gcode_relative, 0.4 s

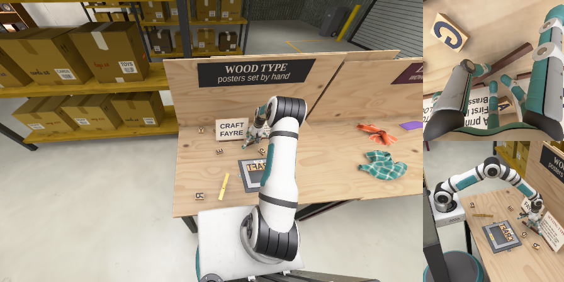R 652 -201 41, 0 0 -100, 94 33 0, 28, tips 0 -21 146, 109 -36 132, 14 18 147, -13 18 147, -113 -36 129. Base. Camera 20 177 835, 64 -7 -77, -11 -99 0

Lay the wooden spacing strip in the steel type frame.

G91 G1 X0.0 Y0.1 Z-16.0 A0.0 B0.0 C0.0 S11.8
M100 (thumb) 0.0 8.8 -4.3
M100 (index) -4.2 1.8 3.3
M100 (middle) -5.8 -6.1 -4.3
M100 (ring) 5.2 -6.9 -4.3
M100 (little) 3.5 1.3 3.9
